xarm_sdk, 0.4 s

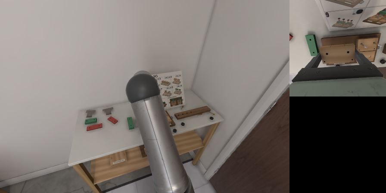R 588 -74 98, 0 0 -100, 0 -100 0, 103. Base. Camera 16 123 678, 77 -25 -59, -31 -95 0
arm.set_servo_cartesian([587.9, -74.2, 97.9, 179.9, 0.0, -0.3])
arm.set_gripper_position(797)
base.move(0.0, 0.0, 0.0)

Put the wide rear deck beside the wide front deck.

arm.set_servo_cartesian([587.8, -74.0, 88.2, 179.9, -0.1, -0.2])
arm.set_gripper_position(711)
